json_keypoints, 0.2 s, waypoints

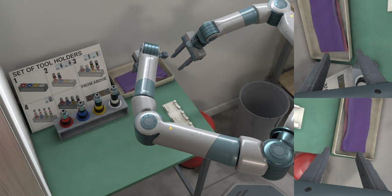R 724 -12 164, 44 20 -88, 89 -24 39, 60. L 783 195 160, 37 -9 -92, -89 23 -38, 60. Base. Camera -51 960 1366, 46 -45 -77, -70 -72 1
{"right": {"points": [671.5, -35.8, 268.9, 688.6, -2.4, 148.1, 759.4, -21.5, 179.1]}, "left": {"points": [738.8, 205.5, 270.6, 747.7, 204.0, 144.5, 819.1, 185.5, 175.0]}, "base": [0.0, 0.0, 0.000]}

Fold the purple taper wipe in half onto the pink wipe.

{"right": {"points": [653.9, -35.5, 289.2, 669.7, -2.4, 168.1, 740.8, -21.4, 198.4]}, "left": {"points": [722.7, 201.2, 290.9, 730.2, 199.6, 164.7, 802.0, 181.1, 194.5]}, "base": [0.0, 0.1, 0.000]}
